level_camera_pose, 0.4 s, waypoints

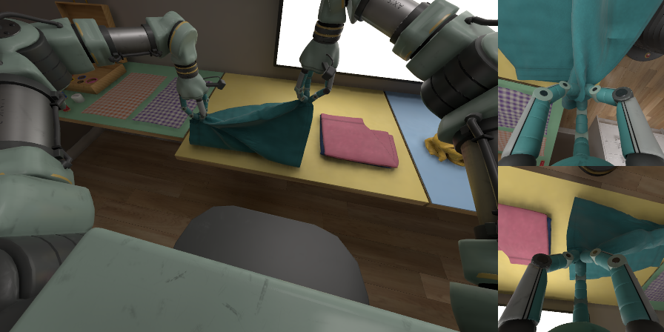R 175 298 465, 0 100 0, -85 0 52, 2, tips 0 -10 144, 7 3 143, -8 4 142. L -174 392 498, 0 100 0, 55 0 -83, 5, tips 0 12 143, 10 -4 143, -9 -3 142. Base. Camera 543, 0 81 58, 100 0 0
R544575366500600500415500552002t500500500i500500500m500500500 L457598375500600500555500417005t500500500i500500500m500500500 B500500500

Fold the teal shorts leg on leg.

R548575360500600500417500556017t500521486i476486480m525486480 L461598371500600500552500414013t500481488i475513481m525513481 B516501517
